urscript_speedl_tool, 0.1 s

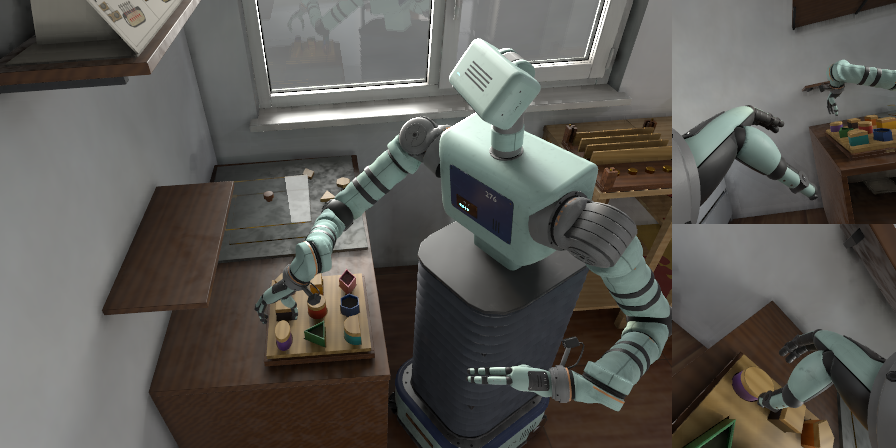R -185 879 737, 0 100 -1, -100 0 -1, 57, tips 13 4 104, 20 75 105, 5 74 105. L 256 842 541, -62 62 48, 78 53 33, 81, tips 13 10 103, 18 -89 104, 3 -90 105. Base. Camera 1005, -4 63 78, 100 6 0

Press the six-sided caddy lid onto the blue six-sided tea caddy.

speedl(in_tool([-0.006, -0.007, -0.006, 0.00, 0.00, 0.00]), a=5) # right
rq_move(58) # right
set_thumb([0.000, 0.000, 0.000]) # right
set_index([0.000, 0.000, 0.000]) # right
set_middle([0.000, 0.000, 0.000]) # right
speedl(in_tool([0.000, 0.000, 0.000, 0.00, 0.00, 0.00]), a=5) # left
rq_move(0) # left
set_thumb([0.000, 0.000, 0.000]) # left
set_index([0.000, 0.000, 0.000]) # left
set_middle([0.000, 0.000, 0.000]) # left
set_base([0.000, 0.000, 0.00])
